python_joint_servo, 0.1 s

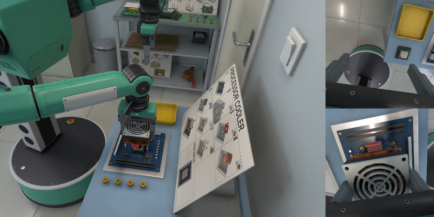R joints 96 37 -97 89 -86 87 -54, 653 -200 90, 1 -1 -100, -97 -26 0, 82. L joints 108 30 -92 99 107 -94 85, 560 94 225, 0 0 -100, 26 -97 0, 110. Torso joints 510. Camera 909 -684 675, -26 71 -66, 93 37 4
right.servo_j([1.670, 0.642, -1.688, 1.545, -1.504, 1.517, -0.935])
right.gripper.move(0.082)
left.servo_j([1.887, 0.526, -1.603, 1.733, 1.862, -1.648, 1.476])
left.gripper.move(0.110)
torso.move(0.510)

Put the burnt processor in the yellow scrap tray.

right.servo_j([1.674, 0.641, -1.685, 1.545, -1.500, 1.522, -0.935])
right.gripper.move(0.070)
